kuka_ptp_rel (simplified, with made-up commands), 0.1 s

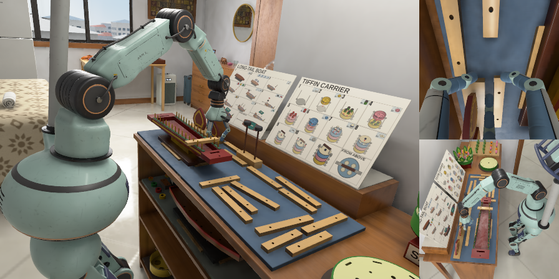R joints -20 46 81 -3 46 -128, 540 204 48, 0 0 -100, -87 50 0, 48, tips 0 -32 146, 27 16 146, -27 16 146. Torso joints 289. Base. Camera -144 -860 501, 49 80 -34, 86 -50 7

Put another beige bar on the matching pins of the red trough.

PTP_REL {A1 0.01, A2 0.26, A3 -0.05, A4 -0.01, A5 -0.21, A6 0.01}
GRIP(47.7)
